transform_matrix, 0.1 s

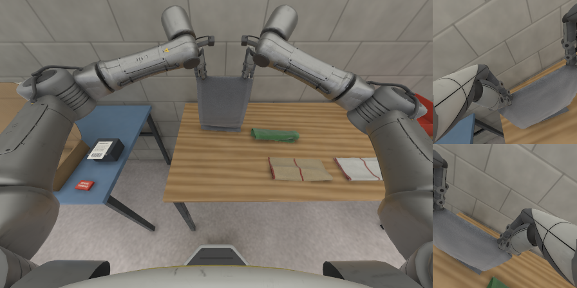R 773 -126 370, 13 14 -98, 99 1 14, 0, tips 18 45 134, 25 52 135, 6 57 137, -11 52 132. L 774 59 369, 13 -14 -98, -99 2 -13, 0, tips 17 -44 135, 26 -51 135, 6 -58 137, -11 -52 132. Base. Head 0 49. Camera 136 0 644, 66 0 -75, 0 -100 0
right matrix: -0.033 0.991 0.133 0.773 0.990 0.013 0.142 -0.126 0.139 0.136 -0.981 0.370; gripper: 0.000; thumb: 0.018 0.045 0.134; index: 0.025 0.052 0.135; middle: 0.006 0.057 0.137; ring: -0.011 0.052 0.132
left matrix: -0.036 -0.991 0.131 0.774 -0.989 0.017 -0.144 0.059 0.140 -0.134 -0.981 0.369; gripper: 0.000; thumb: 0.017 -0.044 0.135; index: 0.026 -0.051 0.135; middle: 0.006 -0.058 0.137; ring: -0.011 -0.052 0.132
base: 0.000 0.000 0.000
head: 0.001 0.848

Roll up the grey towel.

right matrix: -0.028 0.995 0.098 0.753 0.990 0.013 0.143 -0.127 0.141 0.100 -0.985 0.354; thumb: 0.022 0.080 0.116; index: 0.020 0.032 0.125; middle: 0.006 0.044 0.130
left matrix: -0.040 -0.994 0.103 0.754 -0.989 0.025 -0.145 0.059 0.141 -0.108 -0.984 0.352; thumb: 0.021 -0.075 0.120; index: 0.021 -0.037 0.128; middle: 0.006 -0.045 0.131; ring: -0.011 -0.051 0.132
